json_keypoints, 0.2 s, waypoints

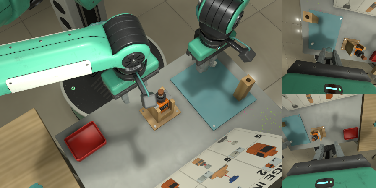R 448 -271 219, -1 1 -100, -25 -97 0, 36. L 514 -64 151, 0 -1 -100, -25 -97 1, 24. Camera 681 -474 856, -31 30 -90, 76 65 -4
{"right": {"points": [448.3, -271.4, 339.4, 454.7, -243.5, 219.5, 440.4, -298.1, 219.3]}, "left": {"points": [514.1, -62.8, 270.8, 508.2, -85.1, 151.0, 519.5, -42.2, 150.7]}}

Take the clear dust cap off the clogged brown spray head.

{"right": {"points": [460.2, -226.4, 325.4, 466.9, -197.6, 205.7, 452.6, -252.3, 205.1]}, "left": {"points": [524.0, -33.9, 228.8, 521.1, -44.0, 108.9, 526.2, -24.6, 108.8]}}
